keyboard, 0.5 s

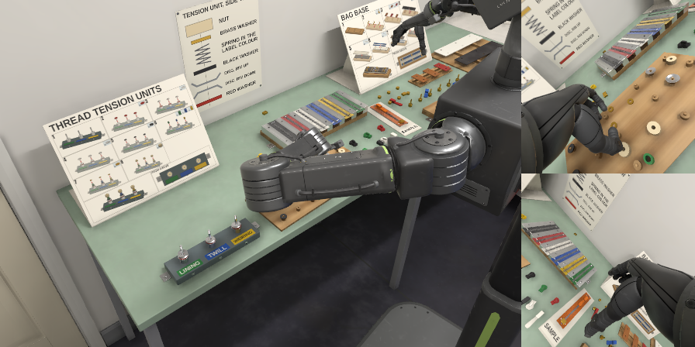R 419 642 1304, 0 100 0, -72 0 69, 81, tips 13 -10 103, 18 89 104, 3 90 105, -11 90 102, -24 88 86. L 87 862 997, 13 99 6, 47 -1 -88, 20, tips 14 -17 90, 14 -62 91, 6 -37 62, -9 -34 55, -18 -33 50. Base. Camera 933, -3 65 76, 100 4 0

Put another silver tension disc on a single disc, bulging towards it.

R> d1 w1 L> d79 f18 w66 e4 j1 x1
